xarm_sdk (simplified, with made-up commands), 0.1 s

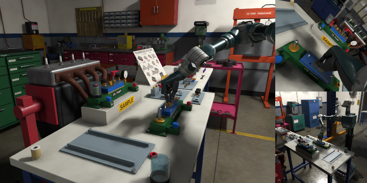R 502 -188 98, 3 1 -100, 98 18 3, 0, tips 14 41 125, 17 51 125, 7 44 70, -10 40 62, -21 40 56. Base. Camera 268 651 392, 41 -87 -28, -91 -42 -1
arm.set_servo_cartesian([501.9, -188.3, 97.8, 178.4, 0.0, 100.3])
arm.set_gripper_position(0)
arm.move_thumb(13.9, 40.7, 125.0)
arm.move_index(16.7, 50.8, 125.4)
arm.move_middle(6.6, 43.8, 69.5)
arm.move_ring(-9.7, 40.4, 61.8)
arm.move_little(-21.1, 39.6, 56.2)
base.move(0.0, 0.0, 0.0)

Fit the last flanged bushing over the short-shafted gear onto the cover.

arm.set_servo_cartesian([501.2, -188.0, 99.2, 178.4, -0.1, 100.3])
arm.move_thumb(15.3, 50.5, 122.0)
arm.move_index(18.0, 40.6, 121.4)
arm.move_middle(6.6, 43.7, 68.3)
arm.move_ring(-9.7, 41.4, 60.3)
arm.move_little(-21.1, 40.2, 54.3)
base.move(-0.1, 0.0, 0.0)
